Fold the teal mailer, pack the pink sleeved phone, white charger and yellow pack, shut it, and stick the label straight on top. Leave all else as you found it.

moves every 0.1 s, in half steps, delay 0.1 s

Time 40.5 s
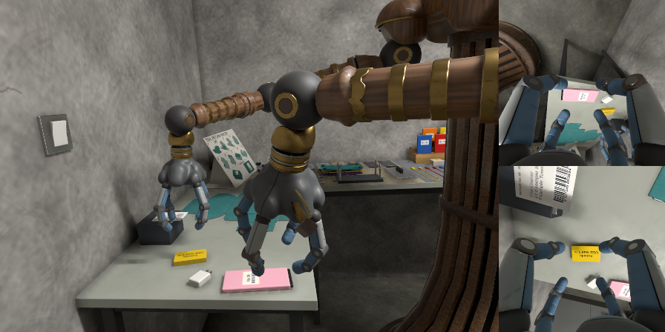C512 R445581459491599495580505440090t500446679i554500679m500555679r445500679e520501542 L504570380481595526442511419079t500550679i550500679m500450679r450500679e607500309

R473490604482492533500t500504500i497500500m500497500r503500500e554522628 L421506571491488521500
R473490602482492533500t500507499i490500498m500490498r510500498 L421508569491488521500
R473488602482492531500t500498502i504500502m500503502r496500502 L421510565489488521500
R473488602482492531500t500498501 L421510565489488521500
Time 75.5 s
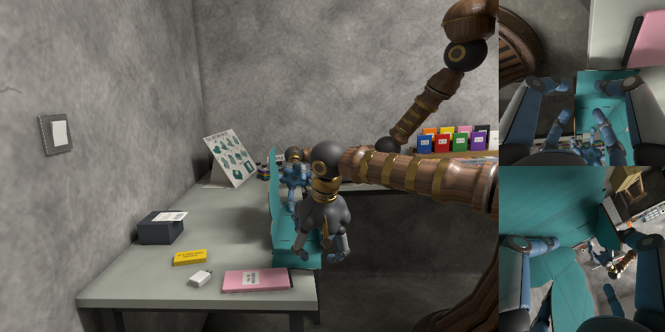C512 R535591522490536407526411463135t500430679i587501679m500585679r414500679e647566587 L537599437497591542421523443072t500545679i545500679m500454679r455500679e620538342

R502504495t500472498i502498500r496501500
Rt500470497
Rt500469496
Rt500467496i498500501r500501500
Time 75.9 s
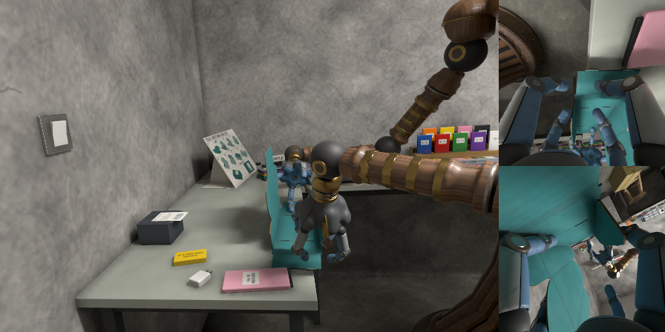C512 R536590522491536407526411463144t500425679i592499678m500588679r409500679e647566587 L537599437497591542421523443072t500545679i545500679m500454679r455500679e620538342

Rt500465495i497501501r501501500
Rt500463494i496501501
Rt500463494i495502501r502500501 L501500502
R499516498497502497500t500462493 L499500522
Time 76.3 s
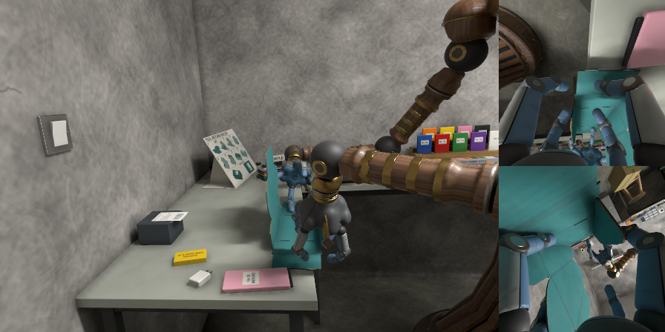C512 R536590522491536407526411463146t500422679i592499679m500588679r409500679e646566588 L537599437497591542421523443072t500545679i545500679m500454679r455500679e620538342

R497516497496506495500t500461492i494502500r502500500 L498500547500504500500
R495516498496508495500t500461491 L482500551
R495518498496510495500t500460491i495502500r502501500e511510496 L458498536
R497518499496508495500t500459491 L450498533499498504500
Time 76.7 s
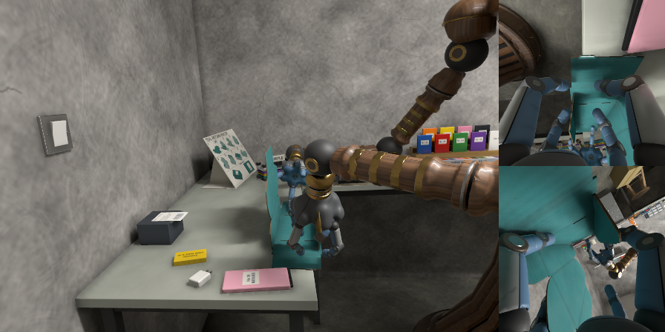C512 R535589521486535407521410463148t500420679i588500679m500588679r411500679e649567587 L532599446498591542420523445072t500545679i545500679m501454679r455500679e612538348

Rt500459491 L458498544501496508500e468496528
Rt500458490 L477498555501496508500m498501500e472500529
Ri498500501r500499500 L494498561m498501499e473502533
Rt500457490 L505498568500498500500e472502535
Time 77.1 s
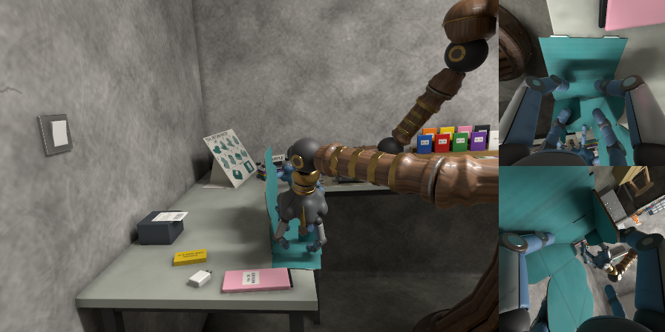C512 R535589521485535407520410463149t500420679i587501679m500588679r412501679e649568587 L526599455494591542420520444071t500545679i545500679m502455679r455500679e606537353

Ri501499500 L507498568
Rr499500500 L506500540500500500500m498497501
L502500499m499497501
Rt500457489i498498500 L498502454503500501500m500497501
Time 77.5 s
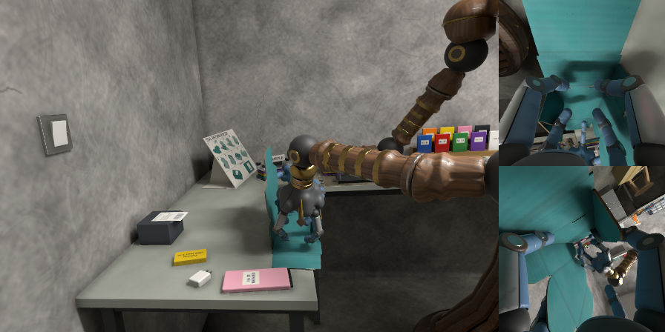C512 R535589521485535407521409463150t500419679i590501679m500588679r411500679e649568587 L527599465494591542420521443070t500545679i545500679m498456678r455500679e602537359

Ri497498500 L495502421504498501500m501497501
Rr500500499 L493502415508494497500
Rt500457489i496498500 L490502425507488491500m501500500e533502467
R498524501 L488502447508476480500e516500484
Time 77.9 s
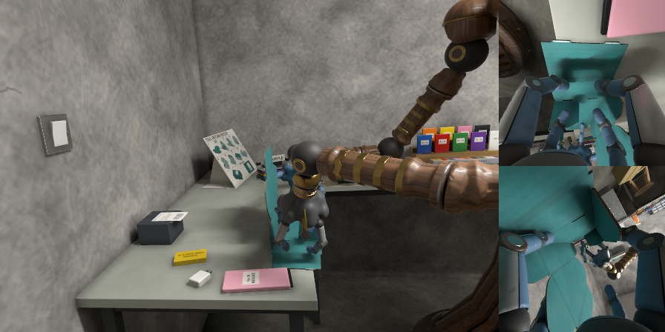C512 R535588521485535407521409463151t500418679i590500679m500588679r411500679e649568587 L526599449494589545422524442073t500545679i545500679m499453679r455500679e609539352

Rr499501500 L482502468509462471500e501504502
Ri497499501 L471500489509458465500
L457498505508458463500
Rt500456489 L456498524504466469500
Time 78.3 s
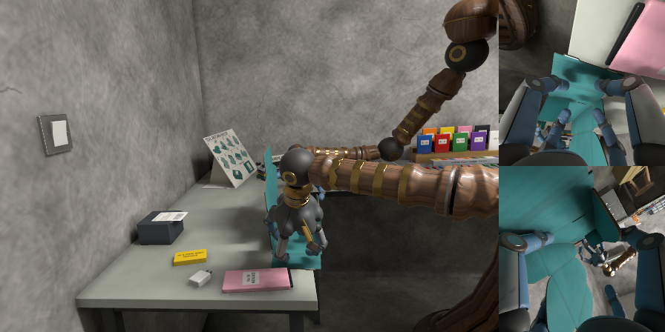C512 R535589521485535407520410463150t500418679i589500679m500588679r410500678e649568587 L519599444501586552454546424072t500545679i545500679m500454679r455500679e607539354

Rr501500501 L467496544503476478500
L496498542501486491500
Ri496498501 L530502530501496504500e517514494
Rt500455488i496498500 L547504513499508515500r499498500
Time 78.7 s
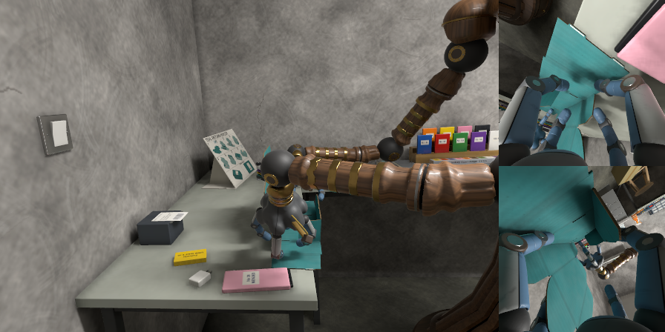C512 R535589521485535407520409463150t500419679i589500679m500588679r411500679e649567587 L518599451503585553468551420072t500545679i545500679m500454679r454501679e604539358

L547502500497516522500r500498500
Rt500455488 L540502499494526530500
Rt500455488 L532502499489536534500
Ri496500501 L519500510486544533500m503499500
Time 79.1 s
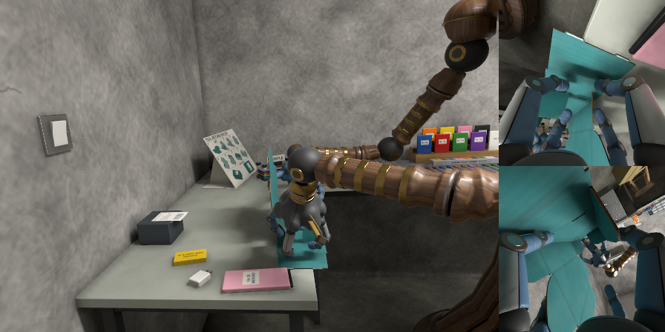C512 R535588521485535407521410463151t500417679i589499679m500588679r411500679e649567587 L526600451494586550447540425071t500545679i545500679m499455679r453501679e611542353

L504494524483546529500m501500500r502498499e472470499
Ri497501501 L499494539486536520500e460468512
Rt500455488 L498496549491522510500r500497500e460480525
L500498555496510501500e463490532
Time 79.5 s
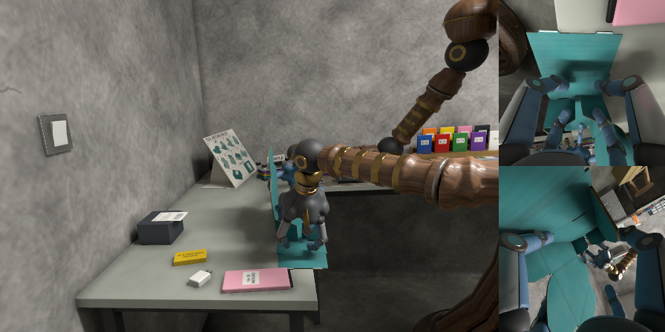C512 R535588521486535407521410463151t500417679i589499679m500588679r411500679e649567588 L527599457492590542421520442071t500545679i545500679m501455679r457500678e606537354

Rt500454487r500499499 L502498559499504496500r498498500
Ri497501500 L501500557499502496500m499499500r497498501
L502500552499502496500
L499500522m499498501r497500501
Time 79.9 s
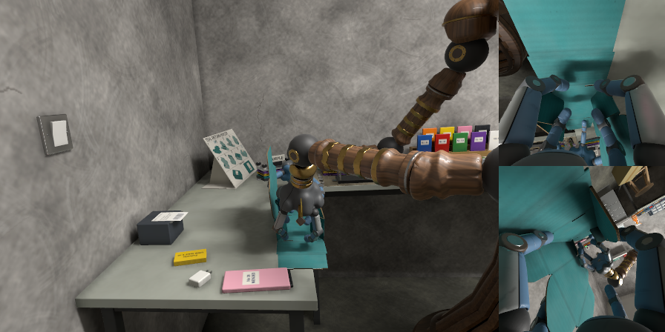C512 R535588521486535407521410463152t500417679i589499679m500588679r411499678e649567588 L527599469495591542420521444071t500545679i545500679m500455678r456498678e599536362

Rr500501500 L498500482500498500500r497501501
Ri497501500 L496502453501498504500r497502501
L496502440501498504500r498503500
Ri496502501r501501501 L496502436501498504500m502499500e532500459
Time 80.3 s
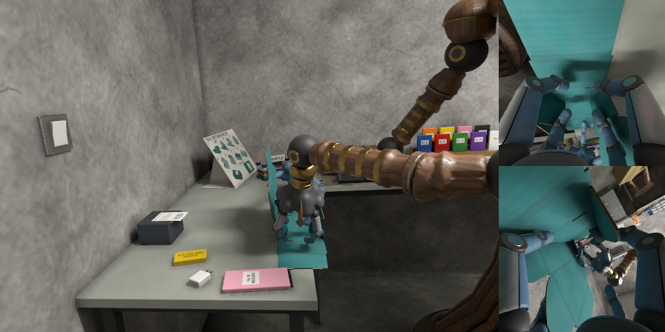C512 R535588521485535407521410463152t500417679i589499679m500588679r411500678e649567588 L526599461493590542420520443072t500545679i545500679m499454679r453499679e603537357

L497502437499498504500e532498459
L497500456m501500500r501500500e523498475
L498500484e507498491
Ri497501500 L500500500500500500500r502500500
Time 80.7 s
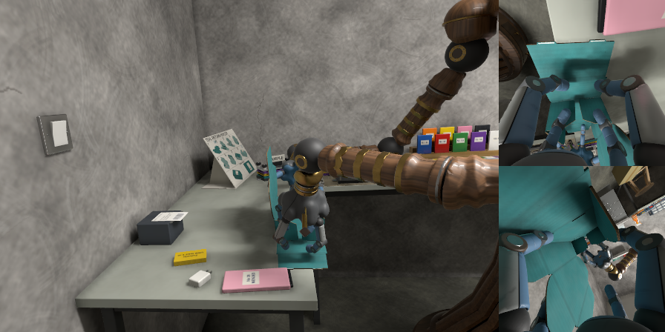C512 R535588521485535407521410463152t500417679i588501679m500588679r411500679e649567587 L526599451491590542420519443073t500545679i545500679m500453679r453500679e608537351

Lr501500500
hold
hold
Ri497500500 L518494474510486503500t500496500i496500500m500505499r504500500
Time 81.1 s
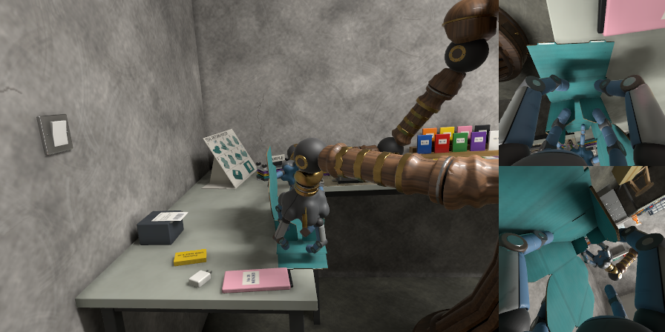C512 R535588521485535407521410463152t500417679i589501679m500588679r412500679e649568587 L526599452491590542420519443072t500545679i545500679m500453679r454500679e608537351

Rr500499500 L538488446518474504500t500491500i491500500m500511499r510500500e598534442
Rr500499500 L549486434525470506500t500488500i488500500m500513500r512500500e612512422
L547490435525468506500t500492500i492500500m500508500e608484415
L542500438527468503500t500492497i487500495m500512495r513500495e612494433
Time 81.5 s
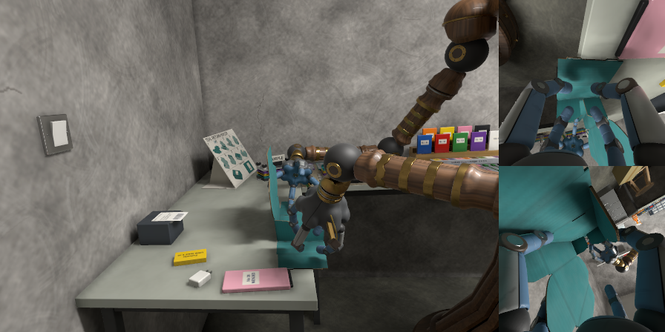C512 R535588521485535407521410463152t500417679i588500679m500588679r412499679e649567587 L535596439476581553434526430049t500534679i535500679m500465679r465500679e631539335

L536512447529470503500t500497500i497500500m500503500r504500500e618522462
L531524455530472502500t500495498i493500497m500508497r507500497e617536484
Ri498500501 L528532458530470502500t500488495i483500492m500518492r517500492e617546501
Rr499501500 L524538460529470503500t500501501i501500501m500499501r500500501e614552517
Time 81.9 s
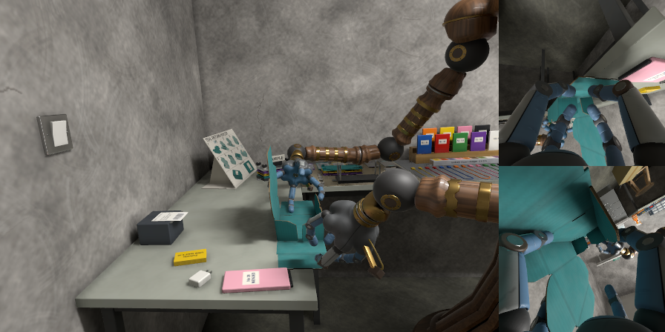C512 R535588521485535407521410463152t500417679i588500679m500588679r412499679e649567587 L541600428460567563450542424029t500526676i524500675m500477674r477500675e658546330

L521540465529472503500t500496499i494500498m500505498r506500498e598532512
L518546474527474503500t500507504i510500506m500489506r489500506e564504496
L516554486522480503500e536490487
L513560500518486502500e509490490
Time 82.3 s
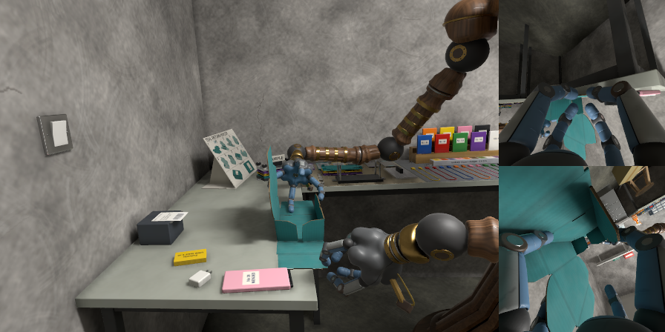C512 R535588521485535407521410463152t500417679i589500679m500588679r411500679e649567588 L545610422447553566463556426037t500529678i527500678m500472678r472500678e673550331

Rr500501500 L507562514514490504500r497500501e490496497
L506554530e480504505
Ri498499500 L506534540503498501500e477508508
Rr501500500 L505516537
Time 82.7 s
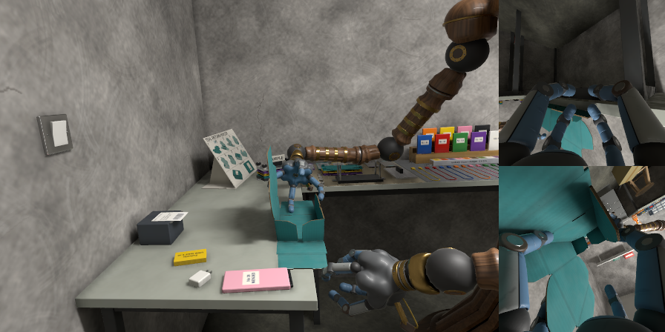C512 R535588521485535407521410463152t500417679i589500679m500588679r411500679e649567588 L546620426443547567466560428042t500531679i530500679m500470679r470500679e672550331

L503506520
hold
Ri498500500
hold
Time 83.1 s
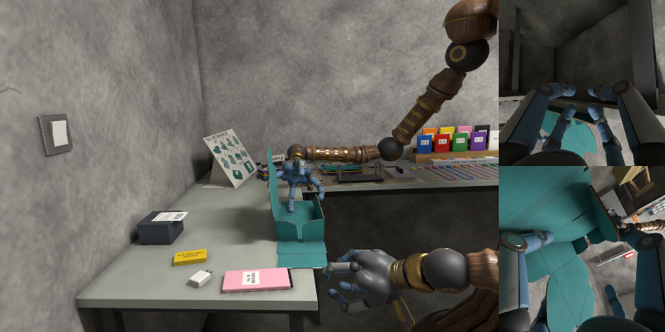C512 R535588521485535408521410462152t500417679i589500679m500588679r411500679e649567588 L547621429442547567466561428042t500531679i530500679m500470679r470501679e670551332

hold
Rr500500499
L497500503
Lr499499500
hold
L501500502r499499500
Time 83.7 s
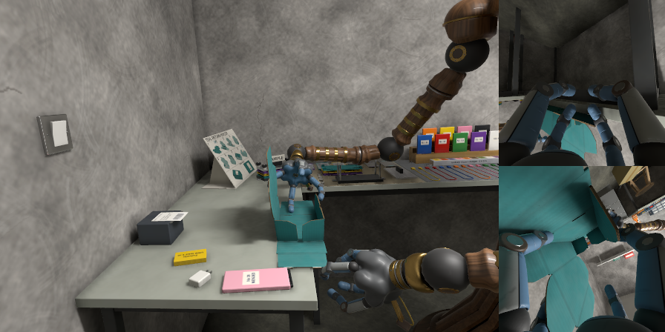C512 R535588521485535408521410462152t500417679i589500679m500588679r411500678e649567588 L547621430442547567466561428042t500531679i530500679m500470679r469500679e669551332

Rr500500501
L501494504
L501468510500502500500
L502444516500506500500
Rr501500500 L500446513493522505500e476472481
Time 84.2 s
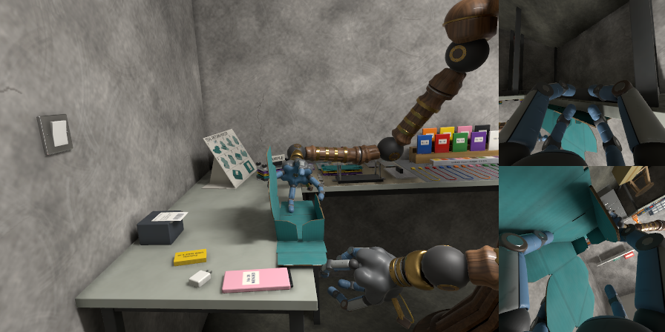C512 R535588521485535408521410462152t500417679i589500679m500588679r411500679e649567588 L547617431443547568465561429042t500531679i530500679m500470679r469500679e668548330

L496458508486538509500r500499500e458470483
L492464507483550512500e443474488
L491466505481556513500t500501500i502500500m500499500e432474494
L485470505482558510500e414474503
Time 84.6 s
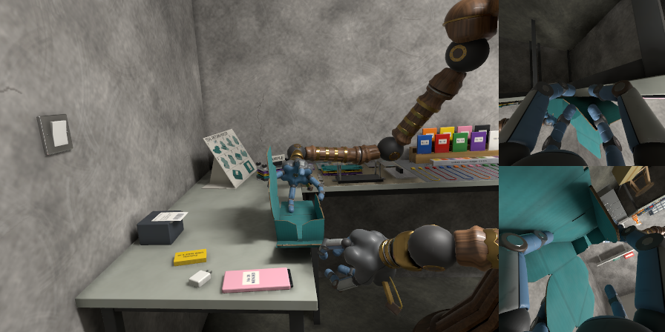C512 R535588521485535408521410462152t500417679i589500679m500588679r411500679e649567588 L547608432461551577441550437042t500531679i530500679m500469679r469500679e657542327

L475472509486560507500m500499500r499499500e394472512
L464474513489558504500t500504500i504500500m500495500r494499500e377472525
L456478514492552501500t500504500r493499500e371468537
Ri497500500 L443484518495538498500r493499500e380470545
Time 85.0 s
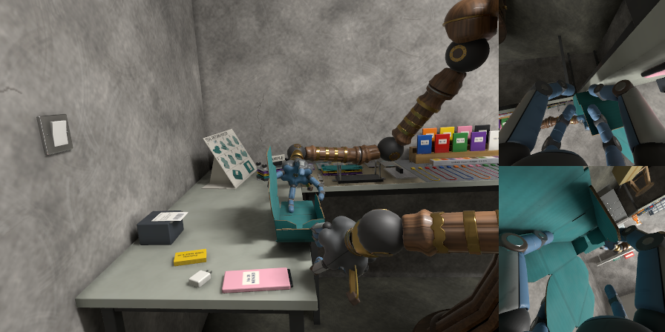C512 R535588521485535408521410462152t500417679i590500679m500588679r411500679e649567588 L543602433490557582418542461045t500533679i533500679m500468679r468500679e639537329

Ri496500500r501500501 L432490524496520495500m500499500r495500500e397478549
L441492536496504489500t500506500i506500500m500494500r491500500e421484545
L460490548497494484500t500502500i502500500m500499500r494500501e443488537
L485484558500488481500t500506500i506500500m500494500r490500501e466490523
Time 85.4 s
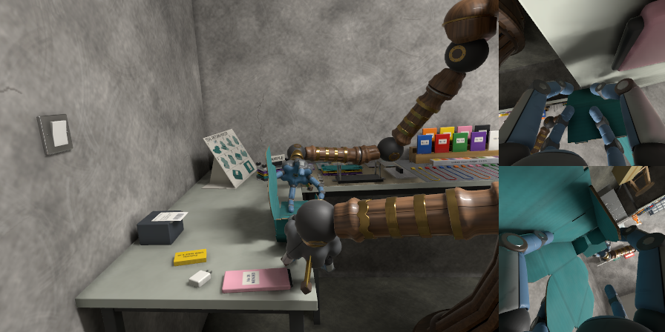C512 R535588521485535407521410463152t500417679i590500678m500588679r411500679e649568588 L530599438508559581414545475054t500537679i536500679m500463679r462499678e616532340

Ri496500501r501500500 L504476566499484479500t500506500i507500500m500494500r489501500e480488509
L513468572495486485500r490501500e480478503
Ri495500501 L513466572491492493500e470466504
L508472565487498498500e463458509
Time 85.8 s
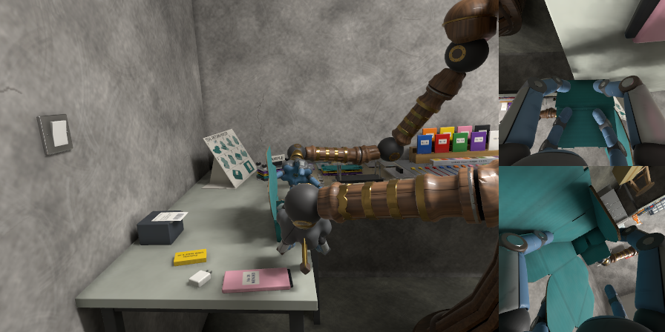C512 R535588521485535407521410463152t500417679i589500679m500588679r412500679e649568587 L530593454508560580425556466069t500545679i544500679m500456679r452501678e608526343

L507480555485500501500r498499501e460456512
L507488549485500501500r498498502
Rr500500499 L505494545484500502500m497496502r500498502
L503498533m497494502r502499501
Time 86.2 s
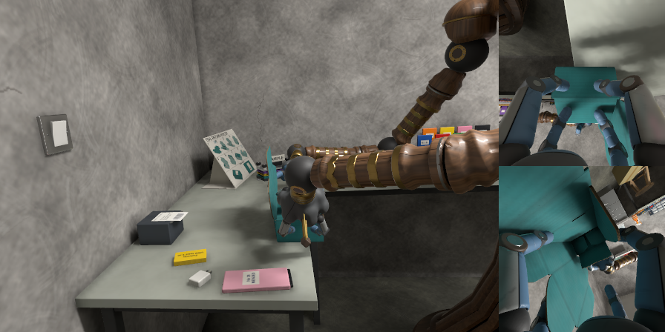C512 R535588521485535408521410462152t500417679i589500679m500588679r412500679e649567588 L531589465508568573425552460066t500545679i545500679m502459678r449500679e599517346

L501502515496500501500r505500500
Rr500501500 Lm499495501r505501499
Li499499500
L501504504498498501500m500499500r504501499
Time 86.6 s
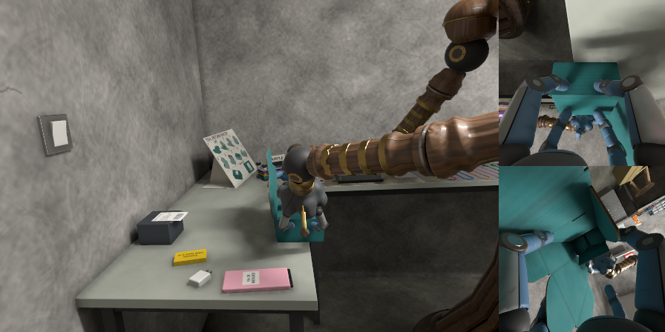C512 R535588521485535408521410462152t500417679i589500679m500588679r412500678e649567588 L531589467508570571424550458072t500545679i546501679m499454679r452499679e598515347

L501508508484500502500i498499500m501501500r504501499
L503514514465500504500m501502500e443420531
L502516518457500505500r504501500e428398549
Rr500500501 L502516518455500503500
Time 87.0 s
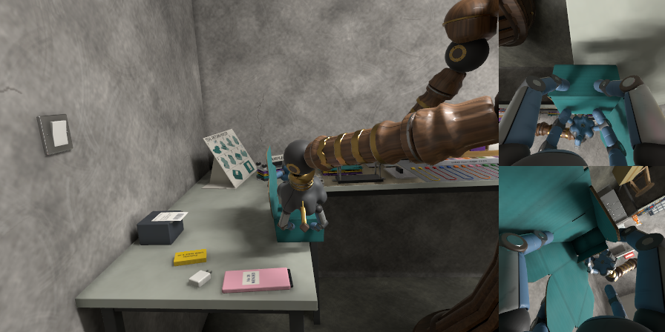C512 R535588521485535408521410462152t500417679i589500679m500588679r411500678e649567588 L532590468506581558424541450071t500545679i545501679m500454679r455500679e588501352

L502520516453500504500r503500500
L501522515455500505500t500498500m500502500r503500500
Ri497499500 L500526513457500505500t500499500m500506500r505500500e447446595
L500532511459500504500i500499500e454458597
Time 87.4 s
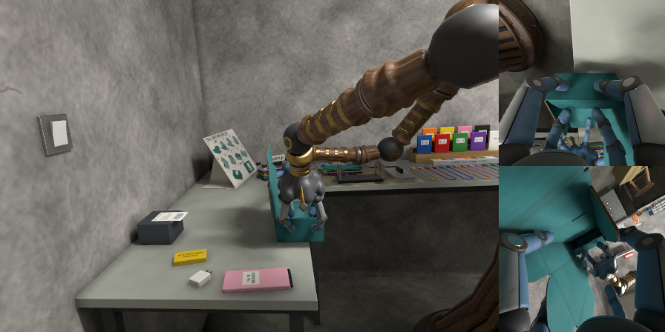C512 R535588521485535407521410463152t500417679i588500679m500588679r411500679e649567587 L532595470503596529423520440069t500544679i545500679m500456679r458500679e575485370

L499526504473500503500m500506500r499500500e472482565
Rr501500500 L499514498492500501500m500506500e492500520
Ri497499501 L497506492502500499500t500496499i495499499m500504499r504500499
L499504492t500489496i485499495m500514494r515500495
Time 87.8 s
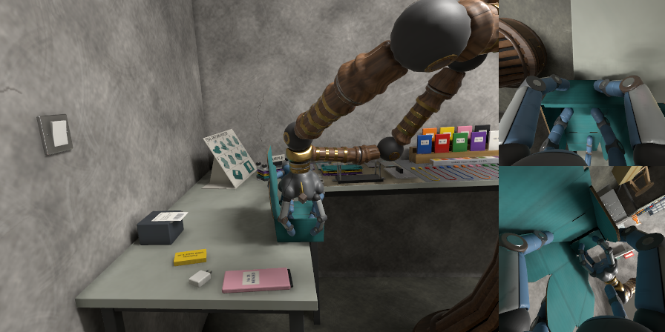C512 R535588521485535407521410463152t500417679i588500679m500588679r411500679e649567587 L532598471501599515423510437064t500545679i545500679m500461680r459500679e572483377

L497502492504502499500t500494498i492500497m501508496r509500497
L498502494504502501500i495500498
L498502494504500501500t500497499i495500499m501503499r502501500
L498502494t500496499i494500498m501505498r505501499
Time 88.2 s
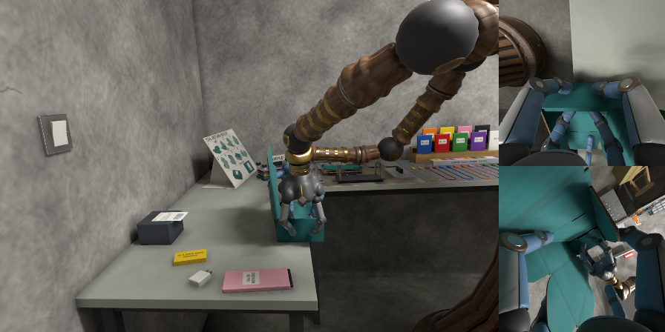C512 R535588521485535407521410463152t500417679i589500679m500588679r411500679e649567587 L532599470502598517422512438051t500538677i538500677m499468676r468499676e573484375

Rr500500499 L498502494504500499500t500496499i494500498m501507498r506501498
L500502494504500499500t500497499i494500498m501507498r507501498
Ri497500500 L500502494504500499500t500497499m501507498r506501498
L500502494504500501500t500497499i495499498m501506497r506501497
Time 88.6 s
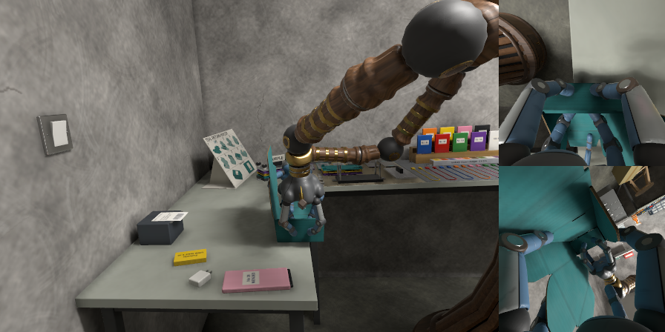C512 R535588521485535407521410463152t500417679i589500679m500588679r412500678e649567587 L532599469502598520422514439043t500534676i532501675m499472676r471499675e574485372

Rr500500501 L500502494t500494499i493499498m501509497r509501497
L497500492504500499500t500494498i492500497m501510496r509501496
L498500494504500499500t500495498i492500497m501510496r510501496
Lt500495498i491500497m501510495r510501496
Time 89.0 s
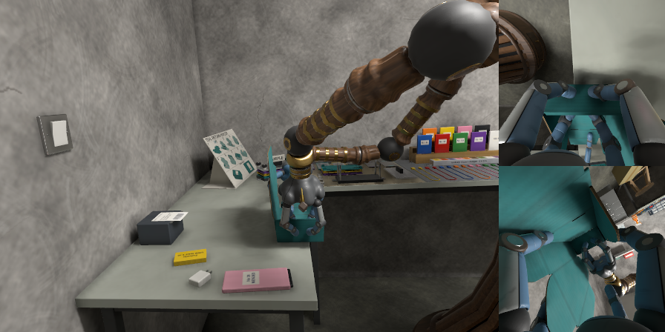C512 R535588521485535407521410463152t500417679i588500679m500588679r411500679e649567587 L531599468503597524422517439031t500528674i526501673m499477674r477499674e576487369

L499500496503500501500t500495499i491499497m502511495r511501496
Ri498499500 Li491499497m502511495r512501495
L499504498497500499500t500496499i490498496m502513494r513501494
L500508500491500499500t500495498i489498495m502514493r514502493
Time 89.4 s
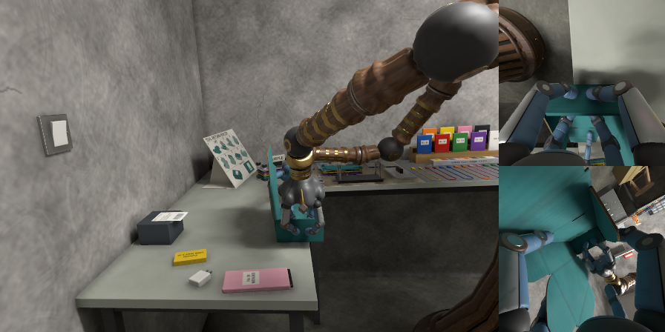C512 R535588521485535407521410463152t500417679i588500679m500588679r411500679e649567587 L531599467502597525422518440027t500525674i524502674m498478674r478499675e576487368

L500512500482500502500t500495497i488497494m502515492r514502492
L499518503476500504500t500494496i488497493r515503491e474474558
L501522502475500502500t500493496i487496492m504515491r515504491
Rr500500499 L500524500479500501500i487498493m504515491r515504492
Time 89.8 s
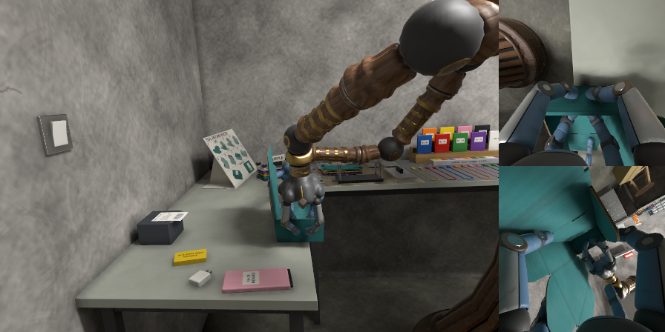C512 R535588521485535407521410463152t500417679i588500679m500588679r411500679e649567587 L531600468501599512422509438024t500524673i523502673m495480673r480495673e572482378

L500526500484500502500t500492497i486497493m505516491r515505492
L499530498487500500500t500492496i485497492r516506491
L501532497489500500500t500491496i485497492m508517491
L501534497489500500500i485497492m508518490r517508490
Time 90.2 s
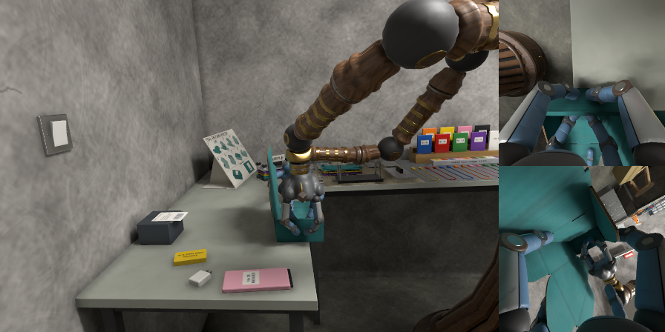C512 R535588521485535407521410463152t500416679i588500679m500588679r411500678e649567587 L531601468500600503422502437023t500523673i521503672m492481672r481492672e570481383

Ri499500500 L501534497t500491496i484497492m508519489r518508490
Rr501500501 Lt500491496i485496492m507519489r518508490
hold
Lt500492496i487495493m502516491r515502492
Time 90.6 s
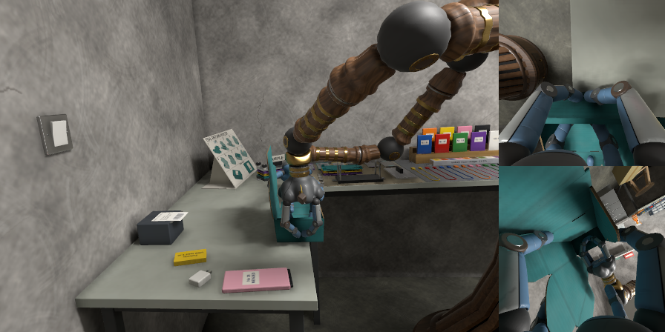C512 R535588521485535407521410463152t500417679i589500679m500588679r411500678e649567587 L531603467500600499423499437012t500519671i515505669m498488669r487498669e569482386

L503512503t500493497i489496494m502514492r513502493
L503506503502500499500t500497499i495498498m501506497r505501497
L503500501506500498500t500501500i500500499m500500499r500500499
L503498501506502498500i501500500m500499500r499500500
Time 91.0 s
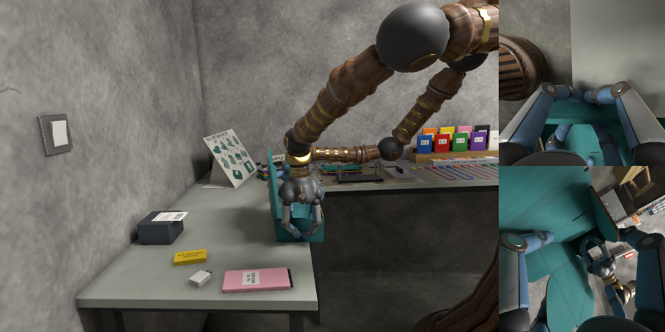C512 R535588521485535407521410463152t500417679i589500679m500588679r412500679e649567587 L531603467500600500423500437012t500519671i515505669m498487670r487498670e570482385

L503498503504502499500t500502499i502499499m500498499r499500499
Li502499500m500498499r498500499
L501496502503500501500t500504500i506499501m500495500r495500500
L499488503t500513505i516496506m501484505r485501505
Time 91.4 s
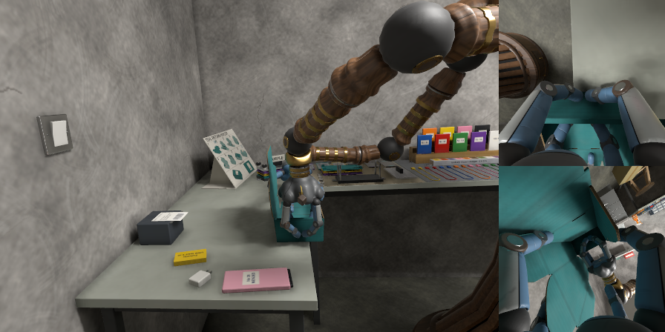C512 R535588521485535407521410463152t500417679i589500679m500588679r412500679e649567587 L532603467500600503422502437018t500522671i517506669m498484670r484498669e570482383

L498478501502500499500t500519507i520495508m502481507r482501507e502484493
Rr499500500 L500458500t500513506i515496507m502484507r484502507e501470491
L500438500502500499500i508498505m501492505r492501505e504464486
Re497498491 L500430500502498499500t500494501i497499502m501503503r502501503e505462485
